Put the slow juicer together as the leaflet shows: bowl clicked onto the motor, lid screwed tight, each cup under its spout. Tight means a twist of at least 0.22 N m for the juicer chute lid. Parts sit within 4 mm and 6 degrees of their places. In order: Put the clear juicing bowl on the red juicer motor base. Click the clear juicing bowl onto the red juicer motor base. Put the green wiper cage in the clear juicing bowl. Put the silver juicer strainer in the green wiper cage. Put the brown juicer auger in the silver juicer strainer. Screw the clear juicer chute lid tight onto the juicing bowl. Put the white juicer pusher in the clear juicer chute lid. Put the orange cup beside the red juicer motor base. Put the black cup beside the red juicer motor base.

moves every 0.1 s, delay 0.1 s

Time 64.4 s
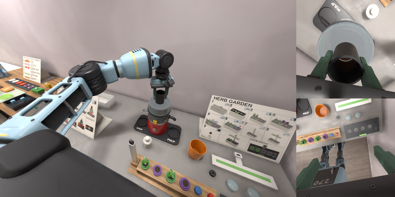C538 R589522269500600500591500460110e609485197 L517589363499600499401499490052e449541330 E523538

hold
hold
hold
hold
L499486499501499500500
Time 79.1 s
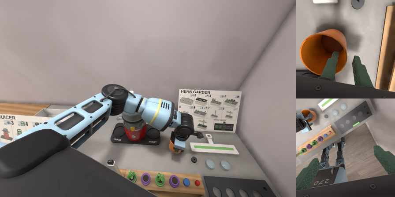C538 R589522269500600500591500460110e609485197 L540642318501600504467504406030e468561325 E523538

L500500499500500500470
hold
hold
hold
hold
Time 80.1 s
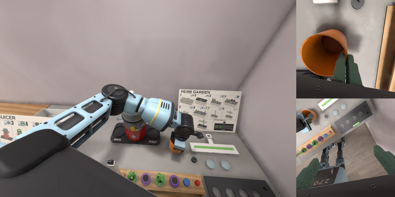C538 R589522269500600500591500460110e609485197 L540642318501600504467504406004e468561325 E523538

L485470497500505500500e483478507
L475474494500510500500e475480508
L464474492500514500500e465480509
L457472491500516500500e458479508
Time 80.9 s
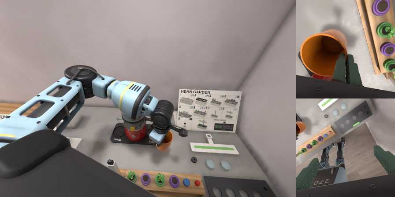C538 R589522269500600500591500460110e609485197 L515619312503600503440505420004e442544331 E523538

L452475492500518501500
L450479495500518500500e446488487
L447487500500518500500e442494482
L446495504500519501500e439501478
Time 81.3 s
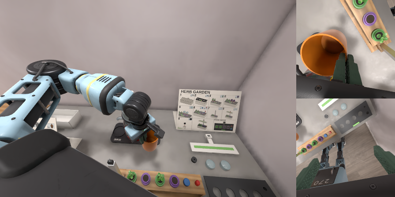C538 R589522269500600501591500460110e609485197 L492607309504600502420505441004e420539328 E523538

L447506509499519501500e441510474
L449513515500518501500e444513470
L452520518500517501500e452516469
L454524519501517500500e458514467
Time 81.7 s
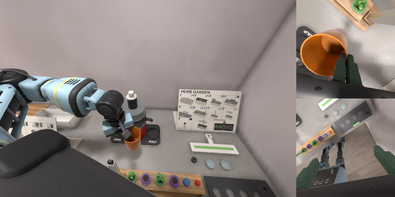C538 R589522269500600500591500460110e609485197 L472610312504600500408504462004e394541317 E523538

L456526520501517500500e463514467
L456526520500516500500
L455526520500516501500
L457525520500516501500
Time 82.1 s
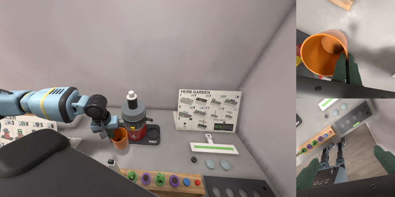C538 R589522269500600501591500460110e609485197 L453621320504600499401504485004e378548303 E523538

L465521521501514500500
L475516522501511500500
L486511525
L494507527500502500500
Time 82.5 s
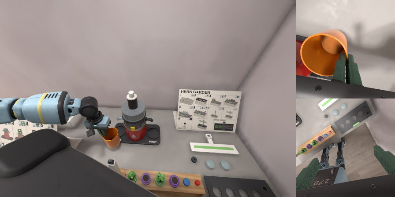C538 R589522269500600500591500460110e609485197 L437631331503600499400503507004e372551295 E523538

L500504529
L503503530
L503502530
L503503529e514496517
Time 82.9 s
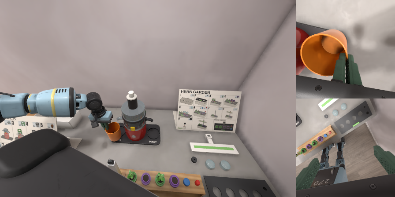C538 R589522269500600500591500460110e609485197 L436633343503600498400503508004e376551301 E523538

L503503528
L502502526
L501500516
hold
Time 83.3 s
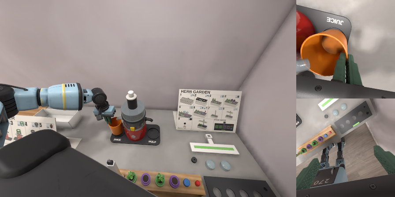C538 R589522269500600501591500460110e609485196 L437633354503600498400503507004e382549307 E523538

L500500500
hold
L501501500
L503505500500500499500
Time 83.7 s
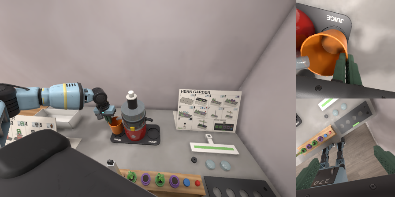C538 R589522269500600501591500460110e609485196 L437633354503600499400503507004e383549308 E523538

L504510500
L503510500500500499500
L501509500
L500508500
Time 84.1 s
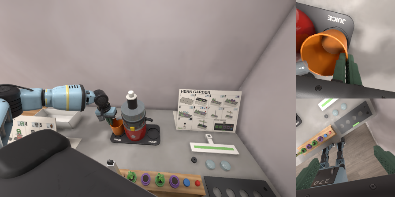C538 R589522269500600500591500460110e609485196 L438637354504600499400504507004e384550309 E523538

L500506499
L500504499
hold
hold
L500502500500500500519
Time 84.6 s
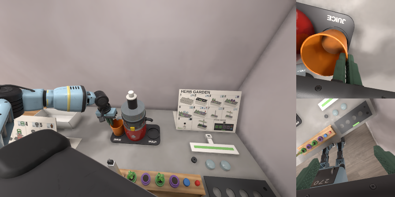C538 R589522269500600501591500460110e609485197 L438638355504600499400504507004e384551309 E523538

L500501500
L500500500
hold
hold
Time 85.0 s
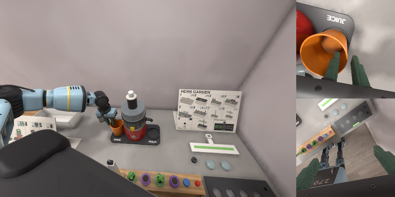C538 R589522269500600500591500460110e609485196 L438639354504600499400504508023e384551309 E523538

hold
hold
hold
L500488500
L500478503
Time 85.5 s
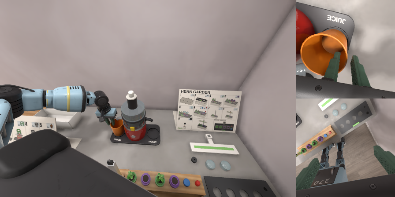C538 R589522269500600500591500460110e609485196 L438638354504600499400504508023e384551309 E523538

L499478512500496500500
L498486521500491500500
L498493535500486500500e516496514
L499499545500482500503e525497520
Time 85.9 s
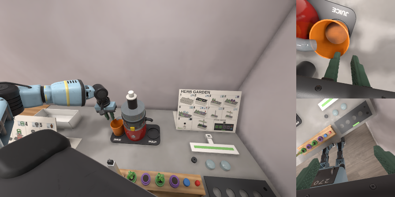C538 R589522269500600500591500460110e609485197 L438630361505600499400505498023e384549309 E523538

L504502549500480500500e532501524
L512503547500478500503e537504525
L523503541500477500500e541506525
L534501534501477500500e545505523
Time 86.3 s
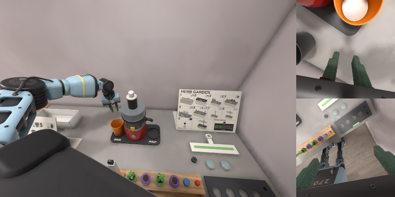C538 R589522269500600500591500460110e609485197 L441631381505600500405504468027e397549319 E523538

L542502525501478501500
L544502519501480500500
L538504513500484500500
L528502511500489500500
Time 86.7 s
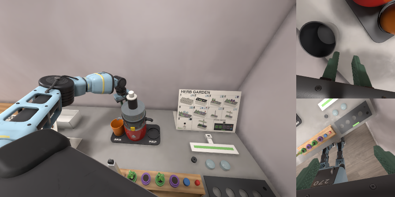C538 R589523269500600500591500460110e609485197 L456632391504600502418504443027e417552328 E523538

L516500506500494500500
hold
hold
hold
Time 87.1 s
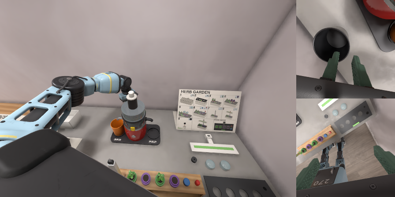C538 R589522269500600500591500460110e609485197 L464632394503600503425504435027e425554329 E523538

hold
hold
L500510496
L501520493
L501525494
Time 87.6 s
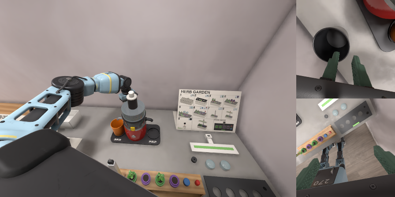C538 R589522269500600500591500460110e609485197 L464633394503600503424505435027e425554329 E523538

L501522498
L500514500
hold
hold
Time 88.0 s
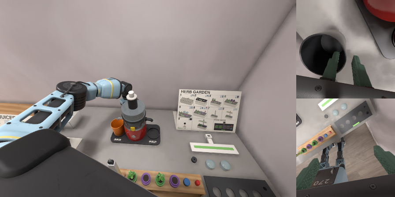C538 R589523269500600500591500460110e609485197 L464642392503600503424504435027e426559329 E523538

L500500500500500501473
hold
L500500500500500500500
hold
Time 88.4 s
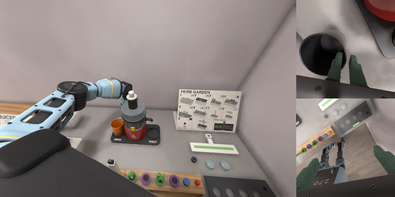C538 R589522269500600500591500460110e609485197 L464642392503600503424504435009e426559329 E523538

hold
hold
L501486500e496488501
L501473500500499500500e493481501
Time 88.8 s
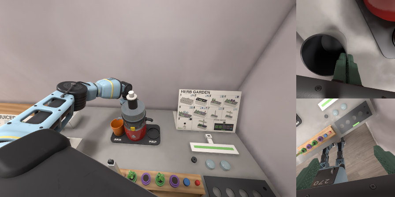C538 R589522269500600500591500460110e609485197 L464642392503600503424504435003e426559329 E523538

L501467500500495500500e492480500
L502468498500490500500e493482499
L504460497500483500500e493478499
L506450498500478500500e494473498
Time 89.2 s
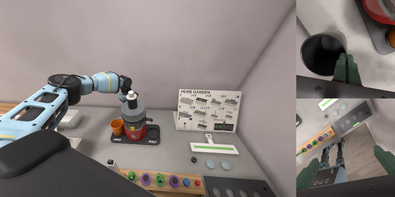C538 R589522269500600500591500460110e609485197 L464630392503600503429504429003e423551329 E523538

L506445497499477500500e496472498
L506445496499477500500e498473498
L506444497499476500500e501473497
L506445497500476500500e503474497
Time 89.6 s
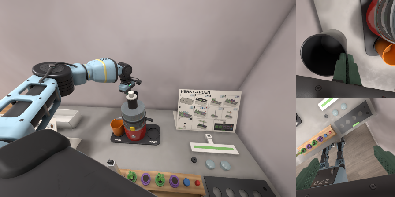C538 R589522269500600500591500460110e609485197 L467607390501600504457504410003e420539328 E523538

L508445496500476500500e505474496
L509447495500475500500e508474496
L513449494500473500500
L519454491499471500500
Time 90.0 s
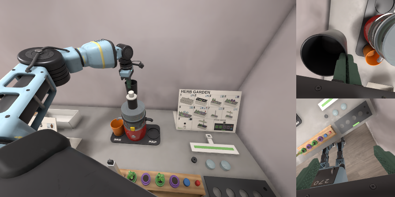C538 R589522269500600500591500460110e609485197 L470584389500600505492505400003e422528326 E523538

L530464486499471500500
L539471482500473500500
L545482478500475500500e528484498
L549491476500475500500e531486497
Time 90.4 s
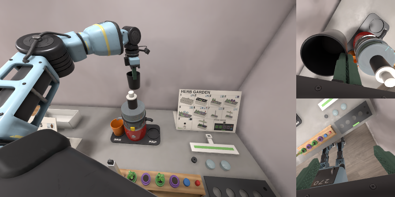C538 R589522269500600500591500460110e609485197 L482567383498600504534505406003e431520325 E523538

L550497476500475500500
L549499476499476500500
L545502478499478500500
L540501481500480500500
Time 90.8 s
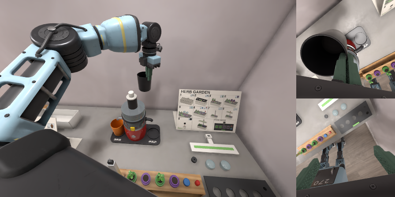C538 R589522269500600500591500460110e609485197 L503565373497600503565505424003e445516324 E523538

L533499484500484500500e526496494
L527500486500488500500e522496494
L516500492500493500500
hold
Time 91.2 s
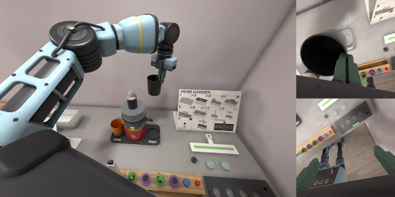C538 R589522269500600500591500460110e609485197 L518565366496600502582505442003e457515322 E523538

hold
hold
hold
B499499500
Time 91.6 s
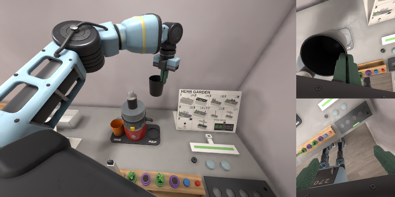C538 R589522269500600500591500460110e609485196 L519565365496600502583504444003e458515322 E523538

B491497500
B477492499
B463488498
L500495493 B456486498
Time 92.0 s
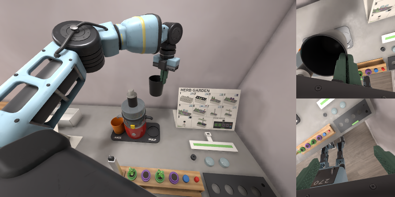C539 R589522269500600500591500460110e609484194 L519566365496600501583504444003e458515320 E523538

B459487498
B471490498
B487496499
hold
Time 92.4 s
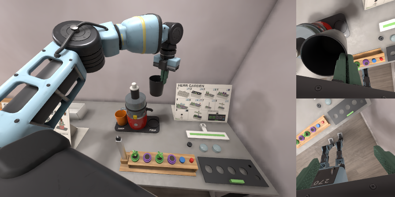C538 R589522269501600501591500460110e609485199 L520564366496600503583505444003e458515324 E523538

hold
hold
hold
hold
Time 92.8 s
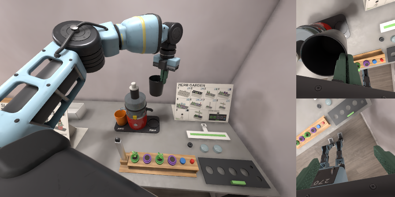C538 R589522269500600500591500460110e609485196 L519565365496600502583504444003e458515321 E523538

hold
hold
hold
hold
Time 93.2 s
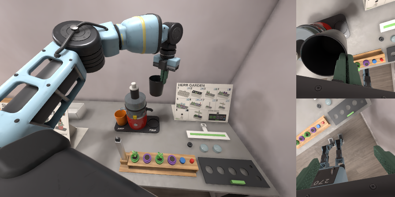C538 R589522269500600500591500460110e609485196 L519565365496600502583505444003e458515321 E523538

L504513508
L508529517
L511542522
L513545524
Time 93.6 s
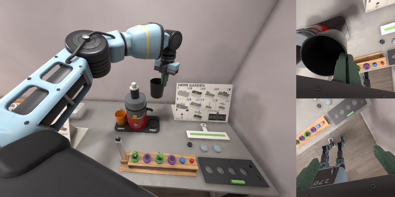C538 R589522269500600500591500460110e609485197 L522573370496600502583504444003e462519323 E523538

L513548521
L513549516501499499500
L513551508e522532496
L512552500e517527497
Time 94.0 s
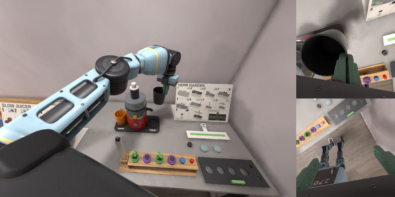C538 R589522269500600500591500460110e609485197 L527593378496600502583504445003e473535323 E523538

L512551491e507523499
L511551483e499519503
L510547478
L508545476
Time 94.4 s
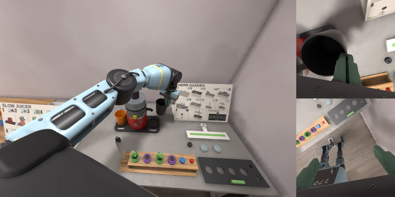C538 R589522269500600500591500460110e609485197 L531613374496600502583505445003e477545322 E523538

L500537480
L491530486
L481519493
L475511498
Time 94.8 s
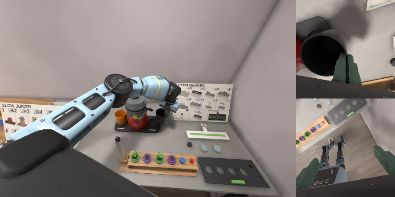C538 R589522269500600501591500460110e609485196 L530631366496600503583505444003e473550324 E523538

L472505502
L475505502e479493506
L485503501e489495503
hold
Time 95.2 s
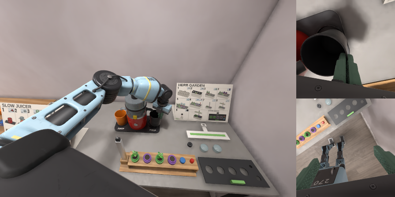C538 R589522269500600500591500460110e609485197 L520634366497600502583504445003e462549328 E523538

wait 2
L500499500
hold
L498500502
L495501505
